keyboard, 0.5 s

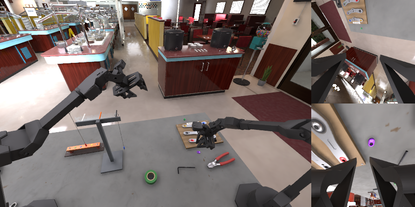R 243 634 459, -42 91 5, -11 0 -99, 25. L -73 321 531, 52 67 53, -82 56 10, 66. Camera 684, 0 59 81, 100 0 0

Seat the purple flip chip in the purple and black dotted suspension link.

R> d8 f22 s21 e3 j2
